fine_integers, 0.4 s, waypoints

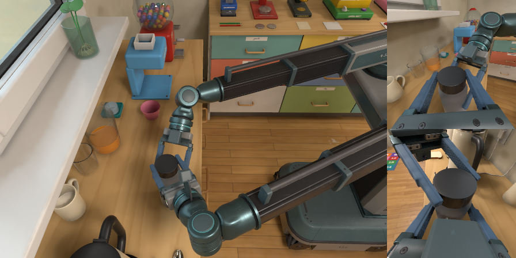R 843 321 927, 20 81 -56, 97 -25 0, 68. L 844 318 992, 44 -85 -28, -89 -46 0, 61. Camera 745 703 1573, 4 -66 -75, -100 -3 -2
84298,32104,92659,-18587,-14434,-9868,6831,84424,31793,99196,18016,-10998,13476,6071

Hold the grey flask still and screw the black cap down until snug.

84300,32129,92713,-18525,-14454,-9881,5879,84409,31720,99063,15259,-13436,11423,7871
